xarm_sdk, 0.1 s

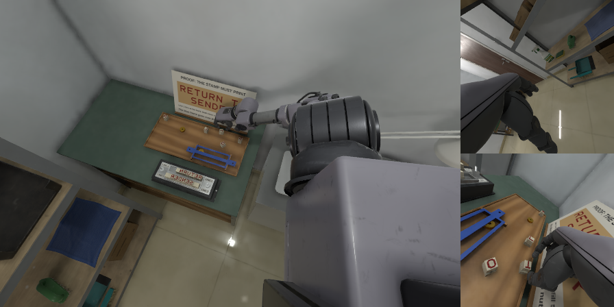R 271 -601 845, 5 0 -100, 96 -27 5, 16, tips 15 25 124, 22 68 126, 5 44 74, -11 40 66, -27 37 60. L 276 281 933, -1 34 -94, -92 -37 -12, 96, tips 15 12 123, 26 -105 124, 5 -106 125, -16 -106 122, -40 -102 103. Base. Head -83 66. Camera 167 -59 1751, 5 -40 -91, -99 -12 0
right.set_servo_cartesian([270.9, -601.1, 845.4, 177.2, -1.0, 74.5])
right.set_gripper_position(142)
right.move_thumb(14.8, 25.0, 123.8)
right.move_index(22.4, 68.3, 125.5)
right.move_middle(5.0, 43.7, 73.9)
right.move_ring(-11.3, 40.2, 65.9)
right.move_little(-27.0, 37.5, 59.6)
left.set_servo_cartesian([276.3, 280.5, 932.5, -172.5, 18.3, -65.8])
left.set_gripper_position(850)
left.move_thumb(15.1, 12.0, 123.1)
left.move_index(25.9, -105.4, 124.4)
left.move_middle(5.0, -106.2, 125.3)
left.move_ring(-16.1, -106.2, 121.7)
left.move_little(-39.7, -102.0, 103.2)
base.move(0.0, 0.0, 0.0)
head.move(-83.0, 65.9)

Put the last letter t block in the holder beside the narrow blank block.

right.set_servo_cartesian([276.4, -601.0, 834.9, 177.4, -0.7, 74.5])
right.set_gripper_position(144)
right.move_thumb(14.7, 24.8, 123.8)
right.move_index(22.0, 68.4, 125.5)
right.move_middle(5.0, 43.9, 73.7)
right.move_ring(-11.4, 40.4, 65.4)
right.move_little(-27.2, 37.9, 58.9)
left.set_servo_cartesian([276.3, 280.6, 932.6, -172.5, 18.3, -65.8])
left.move_thumb(15.0, 12.0, 123.1)
left.move_ring(-16.1, -106.4, 121.7)
